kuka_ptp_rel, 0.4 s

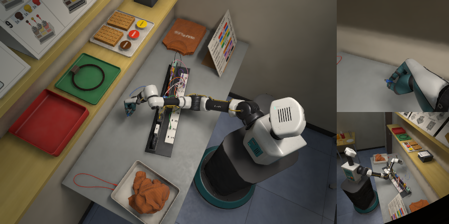R joints 40 45 86 32 -76 57, 608 -527 159, 41 32 -85, 62 -79 0, 0, tips 16 35 125, 16 53 126, 6 44 66, -10 42 58, -21 41 53. Torso joints 277. Base. Camera 655 105 1352, -21 -40 -89, -91 42 2

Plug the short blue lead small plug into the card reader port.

PTP_REL {A1 2.16, A2 -9.20, A3 -0.83, A4 -2.48, A5 4.94, A6 -0.03}
SET_index({index_x -0.6, index_y -1.0, index_z -0.4})
SET_little({little_x -0.6, little_y 0.0, little_z 1.4})
